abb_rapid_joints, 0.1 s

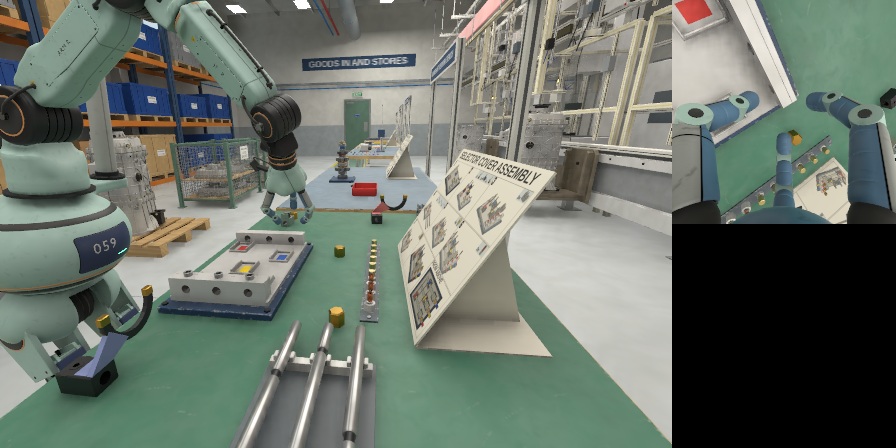R joints 1 42 92 36 51 -65, 526 99 916, -6 45 -89, 80 56 23, 54, tips 0 -37 146, 29 17 146, -29 17 146. Torso joints 305. Base. Camera 751 -628 1120, -15 94 -29, 99 15 -2
MoveAbsJ [1.5,41.8,91.9,35.6,51.0,-64.5], vmax, fine, tool0;
g_MoveTo 53.7;
Set_thumb [0.0,-36.8,146.3];
Set_index [29.4,16.8,146.1];
Set_middle [-29.4,16.9,146.1];
Set_torso [304.8];
Set_base [0.0,0.0,0.0];

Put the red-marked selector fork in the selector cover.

MoveAbsJ [1.6,42.9,91.2,36.4,51.0,-64.4], vmax, fine, tool0;
g_MoveTo 59.7;
Set_thumb [0.0,-38.4,146.6];
Set_index [32.9,18.7,146.8];
Set_middle [-32.9,18.8,146.8];
